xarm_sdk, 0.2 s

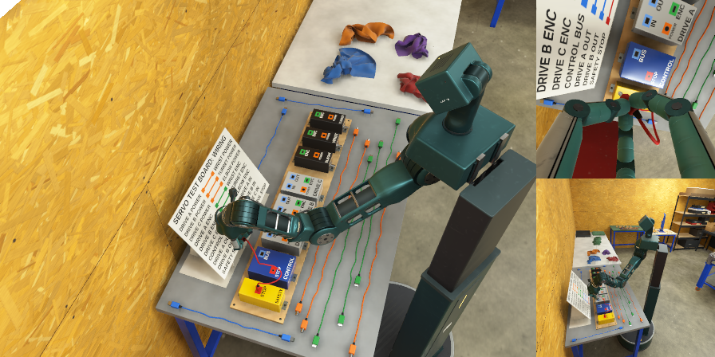R 368 435 268, 4 -18 -98, -95 -31 2, 3, tips 0 -3 146, 12 7 151, -12 7 151. Base. Camera -333 847 1556, 50 -38 -78, -65 -76 -5
arm.set_servo_cartesian([367.7, 434.5, 267.8, 178.7, -10.6, -72.0])
arm.set_gripper_position(19)
arm.move_thumb(0.0, -2.8, 145.9)
arm.move_index(11.7, 6.8, 150.6)
arm.move_middle(-11.7, 6.7, 150.6)
base.move(0.0, 0.0, 0.0)

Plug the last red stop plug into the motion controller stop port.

arm.set_servo_cartesian([375.7, 445.7, 248.7, 166.3, -7.8, -65.6])
arm.set_gripper_position(0)
arm.move_thumb(0.0, -0.7, 144.8)
arm.move_index(-11.3, -2.2, 135.6)
arm.move_middle(11.4, -2.3, 135.6)
